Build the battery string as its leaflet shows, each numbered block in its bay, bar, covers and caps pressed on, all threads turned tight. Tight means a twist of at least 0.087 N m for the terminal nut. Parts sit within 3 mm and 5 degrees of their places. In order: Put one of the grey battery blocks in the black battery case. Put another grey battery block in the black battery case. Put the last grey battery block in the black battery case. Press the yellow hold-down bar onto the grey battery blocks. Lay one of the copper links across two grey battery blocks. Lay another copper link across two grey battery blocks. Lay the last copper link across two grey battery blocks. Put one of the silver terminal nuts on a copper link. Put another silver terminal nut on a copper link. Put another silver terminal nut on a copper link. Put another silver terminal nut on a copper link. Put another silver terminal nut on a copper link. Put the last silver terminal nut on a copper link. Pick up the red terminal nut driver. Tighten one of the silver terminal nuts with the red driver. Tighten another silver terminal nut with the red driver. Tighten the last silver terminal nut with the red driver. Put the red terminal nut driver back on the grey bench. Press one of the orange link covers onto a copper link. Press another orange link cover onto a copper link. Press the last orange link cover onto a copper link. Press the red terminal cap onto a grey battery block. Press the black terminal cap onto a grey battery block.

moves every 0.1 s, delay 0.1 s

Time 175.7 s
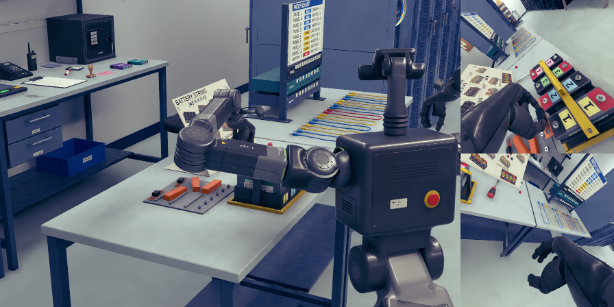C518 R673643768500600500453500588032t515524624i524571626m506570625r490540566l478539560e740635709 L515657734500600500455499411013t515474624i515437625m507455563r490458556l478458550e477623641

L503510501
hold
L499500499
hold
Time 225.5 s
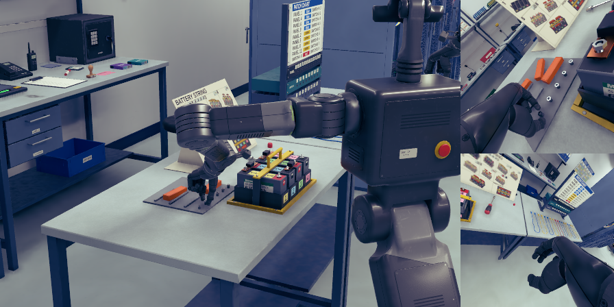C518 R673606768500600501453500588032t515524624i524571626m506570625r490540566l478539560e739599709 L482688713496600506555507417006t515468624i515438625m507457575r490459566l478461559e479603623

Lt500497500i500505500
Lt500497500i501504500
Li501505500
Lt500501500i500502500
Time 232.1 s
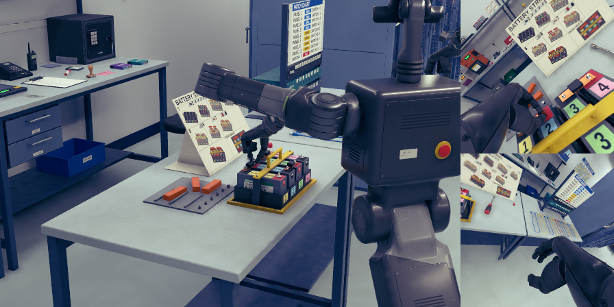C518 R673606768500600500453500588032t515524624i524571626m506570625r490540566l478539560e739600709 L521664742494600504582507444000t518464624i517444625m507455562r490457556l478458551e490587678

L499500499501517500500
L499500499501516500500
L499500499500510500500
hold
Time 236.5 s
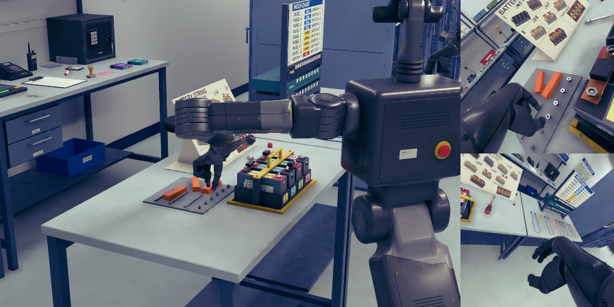C518 R673606768500600501453500588032t515524624i524571626m506570625r490540566l478539560e739600709 L486679722497600506555507417006t515469624i516438626m506456574r490460566l478461559e478600630

L501512502
L501515502500500501500t500502500
L500514501i500499500
L500513500
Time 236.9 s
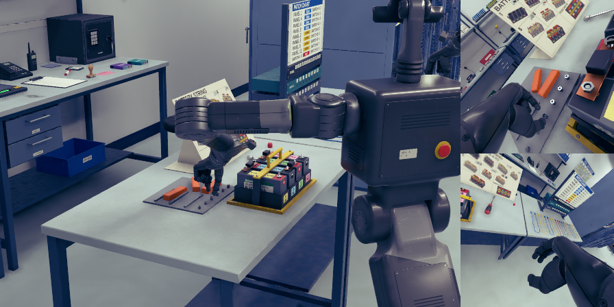C518 R673606768500600501453500588032t515524624i524571626m506570625r490540566l478539560e739600709 L486684723496600506555507417009t515471624i515437626m506456574r490460566l478461559e478601633

L500510500
L500506500
hold
hold
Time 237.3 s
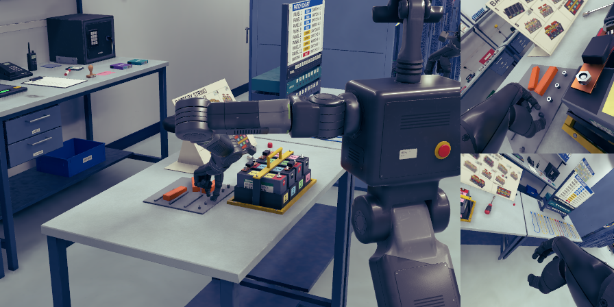C518 R673606768500600501453500588032t515524624i524571626m506570625r490540566l478539560e739600709 L486688723496600506555507417009t515471624i515436625m506456574r490460566l478461559e478602635

hold
hold
hold
L501499500
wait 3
L499499500
hold
hold
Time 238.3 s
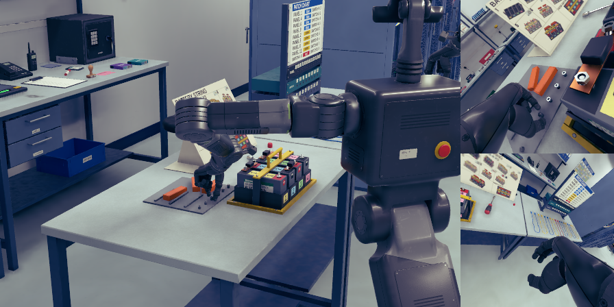C518 R673606768500600501453500588032t515524624i524571626m506570625r490540566l478539560e739600709 L486688723496600506555507417010t515471624i515436625m506456574r490460566l478461559e478602635

hold
Lt500496500i501505500
hold
Lt500496500i501505500
Lt500496500i500505500
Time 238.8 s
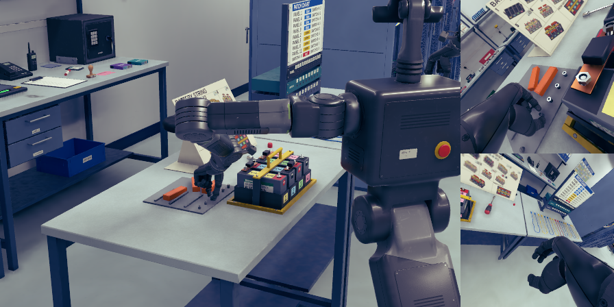C518 R673606768500600501453500588032t515524624i524571626m506570625r490540566l478539560e739600709 L486688723496600506555507417004t515468624i516441626m506456574r490460566l478461559e478602635

Li500505500
Lt500496500i500506500
Lt500497499i501505498
Lt501491497i502510496m500500497r500500498l501499498
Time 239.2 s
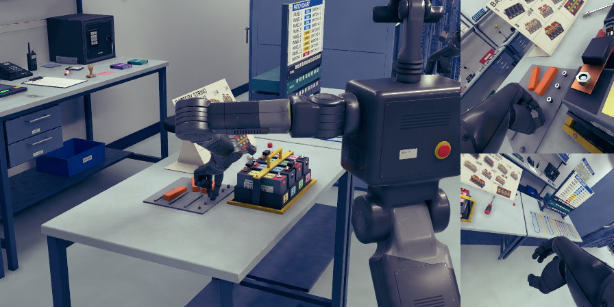C518 R673606768500600500453500588032t515524624i524571626m506570625r490540566l478539560e739600709 L486688723496600506555507417001t515466625i516444627m506456574r490460566l478461559e478602635

Lt502484494i503516493r500500497
Lt502483493i503515493m500500497l501500497
Lt502482494i503516493m500500497r500500497l501500498
Lm500500497r500500497l500500498
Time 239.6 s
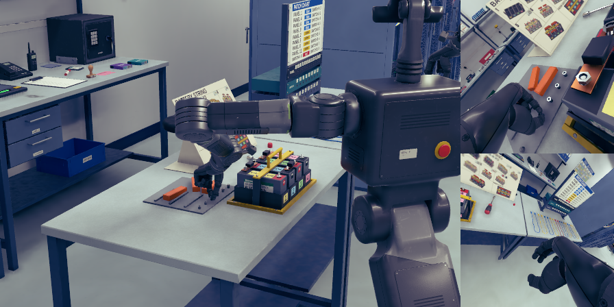C518 R673606768500600500453500588032t515524624i524571626m506570625r490540566l478539560e739600709 L486688723496600506555507417000t515464624i518445625m506456571r490460563l479461557e478602635

Lt503484495i501517493m500500497l500500498
Lm500500497r500500497l500500498
hold
L500498500t505484494m500500497r500499497l500499498
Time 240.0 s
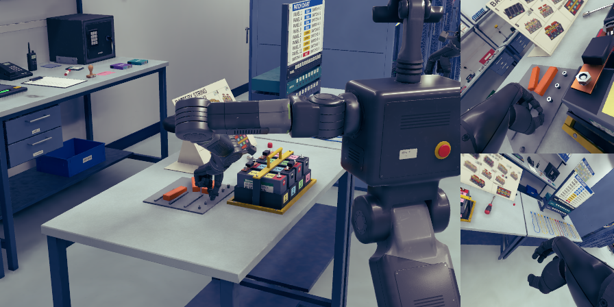C518 R673606768500600501453500588032t515524624i524571626m506570625r490540566l478539560e739600709 L486688723496600506555507417000t514464624i518445625m506456567r490460560l479460554e478602635

L500494500
L500486500m500500497r500499498l500499498
L501476501
L508468506500494500500
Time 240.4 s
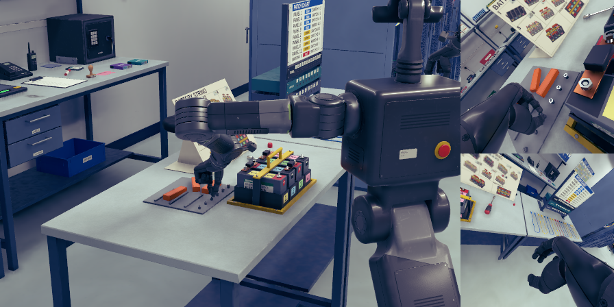C518 R673606768500600500453500588032t515524624i524571626m506570625r490540566l478539560e739600709 L486684723496600506555507417000t515464624i518445626m506456564r490459557l478459552e478601634

L520463516500486500500t504484494m500499499r500499499l500499499
L530461525500479500500
L534460530500476500500
L536460532500474500500t504484494r499499499
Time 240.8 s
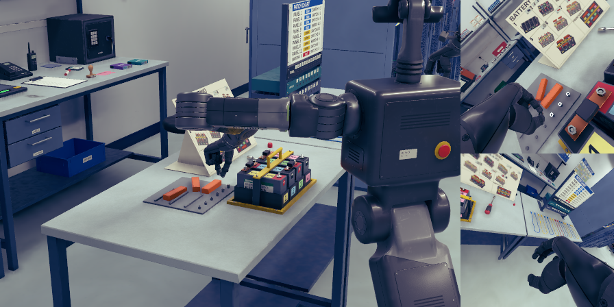C518 R673606768500600501453500588032t515524624i524571626m506570625r490540566l478539560e739600709 L495669730495600506572508431000t515464624i518445626m506455563r490458556l478458551e478598641

L538461531499474500500
L541469533499471500500e527483576
L543484536500469500500e539489580
L545498538500468500500e548498578
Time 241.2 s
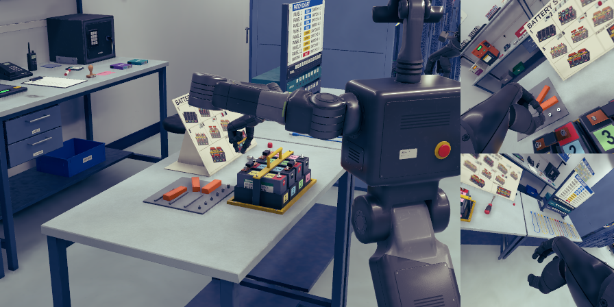C518 R673606768500600500453500588032t515524624i524571626m506570625r490540566l478539560e739600709 L511655743494600503593507464000t516464624i518445626m506455563r490457556l478458551e485592670

L544507536500469500500e554500570
L534513526500476500500e547497550
L519515514500487500500e531496528
L506514504500494500500
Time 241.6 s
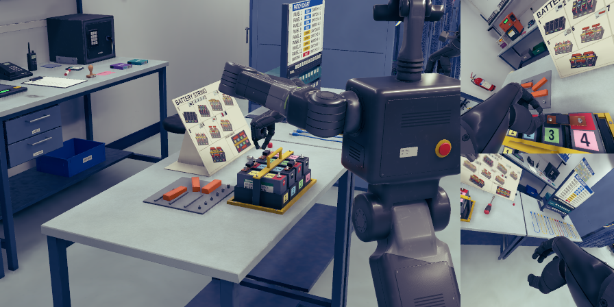C518 R673606769500600500453500588032t515524624i524571626m506570625r490540566l478539560e739599709 L527658756493600500600507503000t517464624i518445626m506455563r490457556l478458551e506590698

L500506500
hold
hold
hold
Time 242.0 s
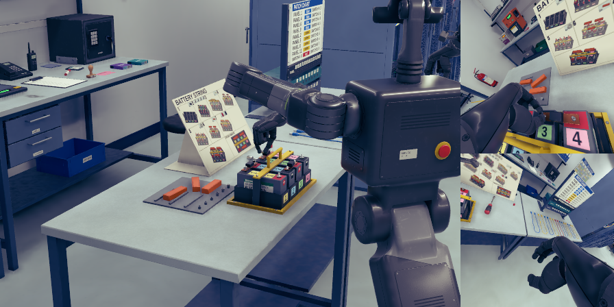C518 R673606768500600501453500588032t515524624i524571626m506570625r490540566l478539560e739600710 L528661757493600500600507506000t517464624i518445626m506455563r490457556l478458551e510591701

L500499499
hold
hold
hold
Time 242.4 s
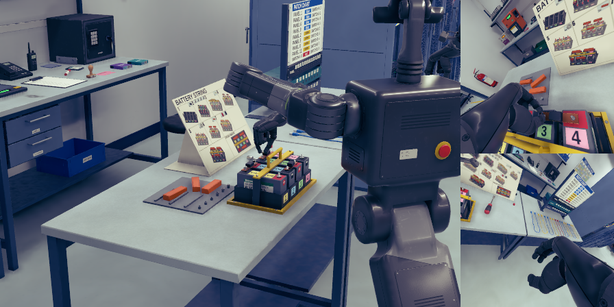C518 R673606768500600500453500588032t515524624i524571626m506570625r490540566l478539560e739600710 L528661757493600500600507506000t517464624i518445626m506455563r490457556l478458551e510591701

hold
L499502498
L498505498
L498506498
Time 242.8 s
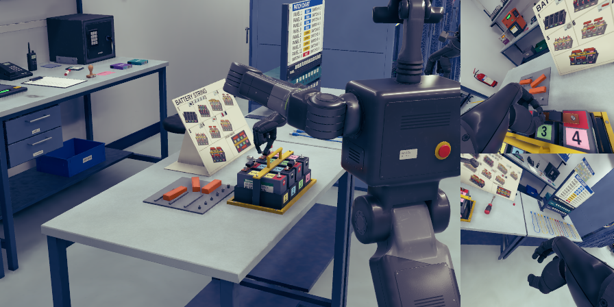C518 R673606768500600500453500588032t515524624i524571626m506570625r490540566l478539560e739600710 L528662757493600500600507506000t517464624i518445626m506455563r490457556l478458551e509591701

L499504499t504484494
L500502499
hold
hold
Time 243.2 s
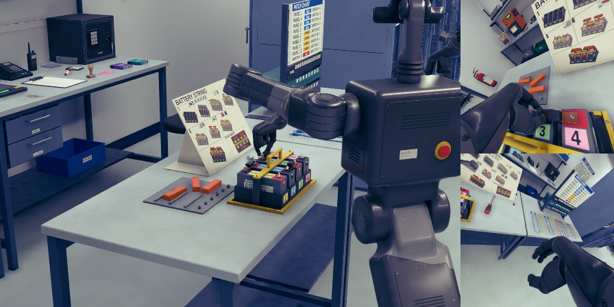C518 R673606768500600500453500588032t515524624i524571626m506570625r490540566l478539560e739600710 L528664757493600500600507506000t518464624i518445626m506455563r490457556l478458551e509592701

hold
hold
hold
L499499498
hold
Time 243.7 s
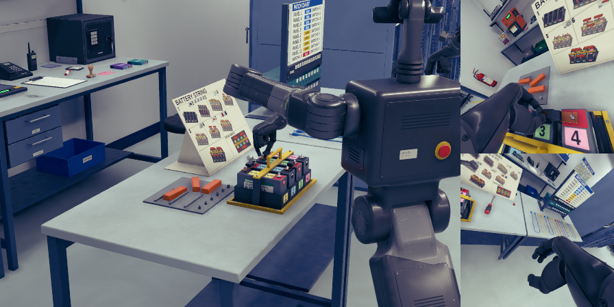C518 R673606768500600500453500588032t515524624i524571626m506570625r490540566l478539560e739600710 L528664757493600500600507506000t519464624i518445626m506455563r490457556l478458551e509592701

L498499498t500484494
hold
hold
L499500498500508499500
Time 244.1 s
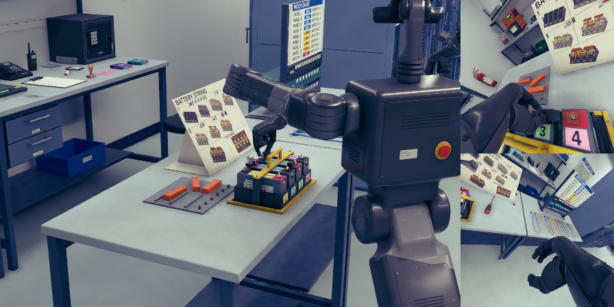C518 R673606768500600500453500588032t515524624i524571626m506570625r490540566l478539560e739600710 L528664757493600500600507506000t518465624i518445625m506455563r490457556l478458551e509592701

L499500498500516499500
L499500498500522500500
L499500498500524500500e488492488
L499500498500526500500
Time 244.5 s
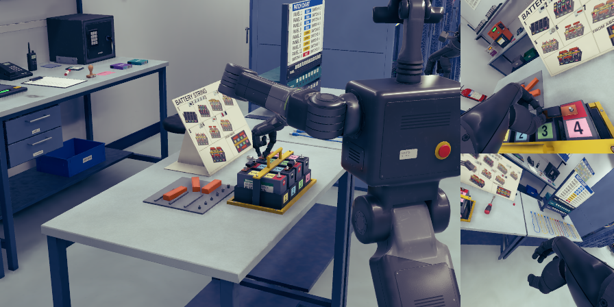C518 R673606768500600500453500588032t515524624i524571626m506570625r490540566l478539560e739600710 L528664757493600501598507482000t518464624i518445625m506455563r490457556l478458551e506591698

L499500498500525500500
L499500498500516500500
hold
hold
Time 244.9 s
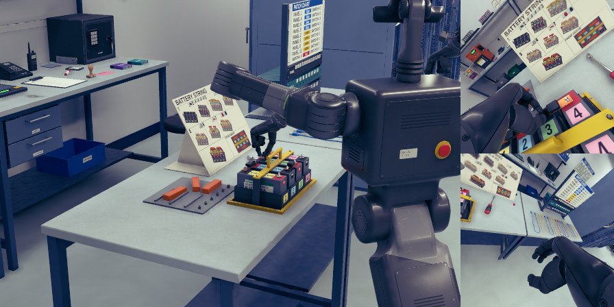C518 R673606768500600500453500588032t515524624i524571626m506570625r490540566l478539560e739600709 L528664757494600503589507455000t519464624i518445626m506455563r490457556l478458551e501589692

L499500498500507500500
L499500498500515500500
L499500498500518500500e490495487
L499501498500517500500
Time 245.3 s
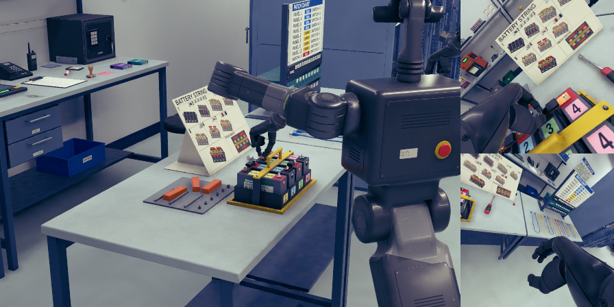C518 R673606768500600500453500588032t515524624i524571626m506570625r490540566l478539560e739600709 L528664757494600504582507443000t519464624i518445626m506455563r490457556l478458551e498589690

L499500498500517500500t499484495
L499500498500516499500
L499501498500510499500
hold
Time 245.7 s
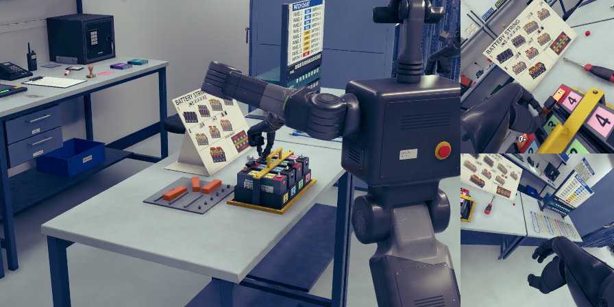C518 R673606768500600500453500588032t515524624i524571626m506570625r490540566l478539560e739600710 L528664757496600505567507426000t518464624i518445626m506455563r490457556l478458551e494588685

hold
L499501498500500500500t499488496i501513495
Lt500496499i500505499
L499501498t500501500i500499500
Lt500502500i500499500
Lt500502500i500499499
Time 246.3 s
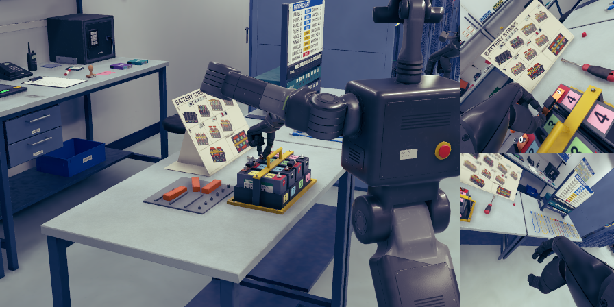C518 R673606768500600500453500588032t515524624i524571626m506570625r490540566l478539560e739600710 L528664757496600505566507425000t518465624i518443626m506455563r490457556l478458551e494588684

Lt500503500i500498500
Lt500504500i500497500
Lt500504500i500497500
hold
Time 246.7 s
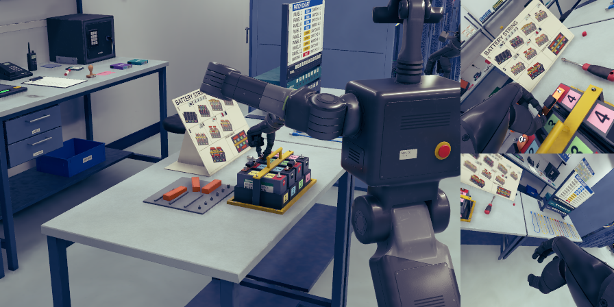C518 R673606768500600500453500588032t515524624i524571626m506570625r490540566l478539560e739600710 L528665756496600505566507425005t518468624i518441626m506455563r490457556l478458551e494588684

Lt500499500m500500501r500500501
Lt499499500i499499500m500501505r500503503l500501501
Lt497499500i498499500m500502507r500502506l501502505
L499496499m500502508r500501504l500501504
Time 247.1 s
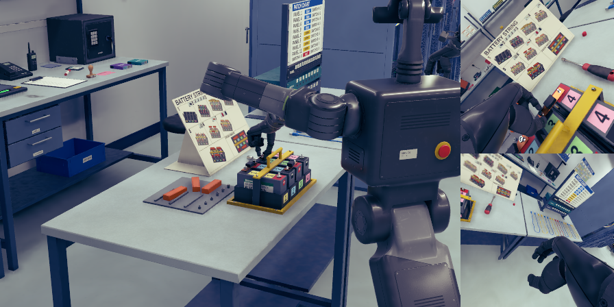C518 R673606768500600500453500588032t515524624i524571626m506570625r490540566l478539560e739600710 L528665757496600505566507425007t518469624i517438626m506456566r490459558l478459552e494588684

L499486499m500502504r500500503l501501506
L496475497m500500502r500500502e497486492
L483474488500502500500m500499502l501501503e488484476
L467480476500504500500m500499502r500500502
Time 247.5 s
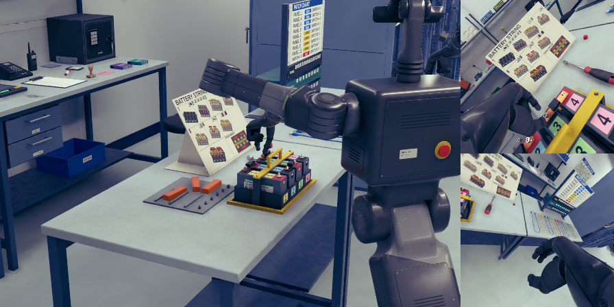C518 R673606768500600500453500588032t515524624i524571626m506570625r490540566l478539560e739600709 L527658756496600505566507425006t516469624i516438626m506458571r490460562l479460558e493585682

L454491467500505500500r500500502l500500501
L449501464500505500500m500499502r500500502
L452520466500505500500r500500502
L459536471500504500500
